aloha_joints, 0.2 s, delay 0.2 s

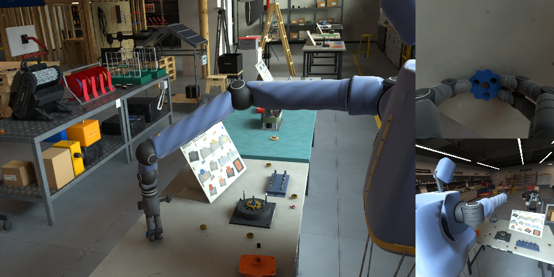R joints 90 9 -118 61 -65 12 19, 944 -41 5, 1 -1 -100, -57 82 -1, 47, tips 0 -36 161, 15 34 161, -15 34 161. Torso joints 778. Base. Camera 282 1134 871, 31 -89 -33, -95 -31 -5
[1.575, 0.163, -2.056, 1.059, -1.140, 0.216, 0.335, 0.31, 0.000, -0.036, 0.161, 0.015, 0.034, 0.161, -0.015, 0.034, 0.161, 0.778, 0.000, 0.000, 0.000]

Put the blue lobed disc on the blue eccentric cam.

[1.585, 0.163, -2.074, 1.069, -1.124, 0.235, 0.347, 0.21, 0.000, -0.018, 0.153, 0.015, 0.019, 0.155, -0.015, 0.020, 0.155, 0.779, 0.000, 0.000, 0.000]
